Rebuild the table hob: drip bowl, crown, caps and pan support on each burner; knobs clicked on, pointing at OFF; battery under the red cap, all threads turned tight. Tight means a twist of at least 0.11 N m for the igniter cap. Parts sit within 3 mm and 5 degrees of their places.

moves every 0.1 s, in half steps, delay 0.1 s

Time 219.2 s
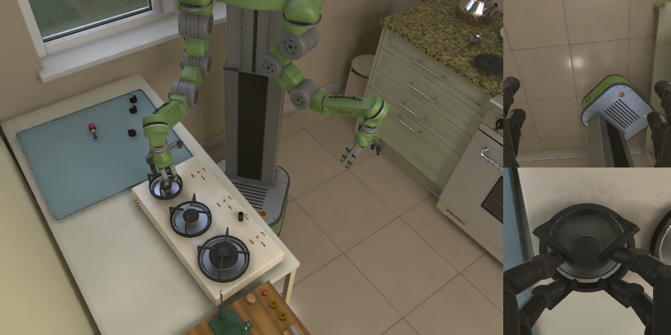C548 R427824524500600500560500420039t517473645i518529646m482529646r482472645e443786596 L617833561500600500411500454126t518574647i518426647m482426647r482574647e560793608

R499516504i498450471m498450472r498549473
R499514504i498450471m498450472r498549473
Ri498450471m498450471r498549472
Ri498450471m498450471r497549472
Ri497450471m497450471r497549472
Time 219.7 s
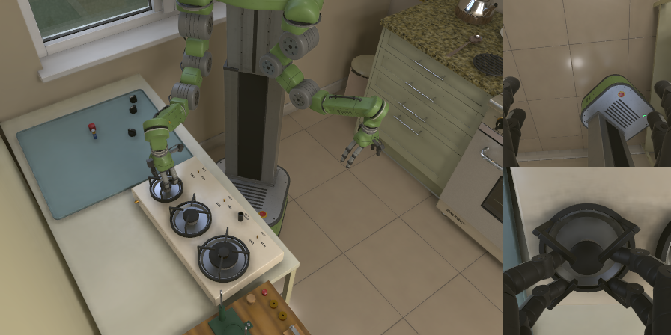C548 R427828524500600500560500420039t517473645i518529646m482529646r482472645e443789596 L617833561500600500411500454126t518574647i518426647m482426647r482574647e560793608

Ri497450471m497450472r497549473
Ri497450471m497450472r497549473
Ri497450471m497450471r497549472
R498498502i497450471m497450471r497549472
Ri497450471m497450471r497549472
R499498504i497450471m497450471r497549472
Ri497450471m497450471r497549472
Ri497450471m497450471r497549472
R500500502t501526490i497460482m497460482r497539483
Rt501509497i499485496m499485496r499515496
Rt500499500i500500501m500500501r500500501
Rt500499500i500501500m500501500r500499500
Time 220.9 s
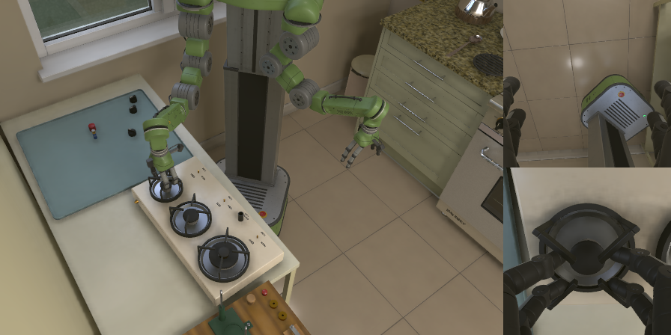C548 R427828524500600500560500420040t517473645i518529646m482530646r482471646e443789596 L617833561500600500411500454126t518574647i518426647m482426647r482574647e560793608

Rt500499500i500501500m500501500r500499500
Rt500499500i500501500m500501500r500499500
Rt501495500i500505500m500505500r500496500
Rt502488500i500512500m500511500r500489500
Rt502487501i500513500m500512500r500487500
Rt501493501i500507500m500506500r500493500
